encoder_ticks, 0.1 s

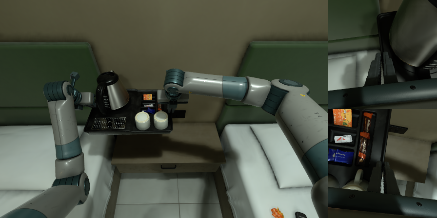R joints 74 23 -86 101 -125 86 78, 660 -57 892, 33 0 -94, 0 -100 0, 7. L joints 28 8 8 108 10 -103 -5, 697 343 901, 55 0 -83, 0 -100 0, 7. Torso joints 743. Base. Head -2 47. Camera 138 -1 1467, 68 -3 -74, -4 -100 0
2888,2312,1067,3195,631,3027,2934,7,2364,2142,2143,3277,2156,876,1986,7,743,0,0,2048,2024,2584

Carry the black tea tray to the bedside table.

2833,2338,1043,3178,571,2971,2925,0,2306,2116,2123,3245,2136,977,1989,0,743,0,0,2048,2024,2584
